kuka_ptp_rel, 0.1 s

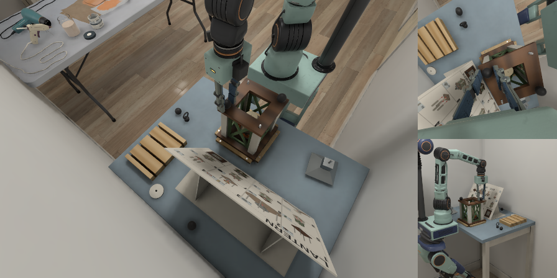R joints -40 -4 -41 115 -3 68 -80, 382 -13 220, 0 0 -100, -99 15 0, 34. Torso joints 283. Base. Camera 692 203 698, -33 -33 -88, -63 78 -6

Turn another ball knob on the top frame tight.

PTP_REL {A1 -0.31, A2 0.08, A3 -0.23, A4 -0.14, A5 -0.01, A6 0.11, A7 -12.53}
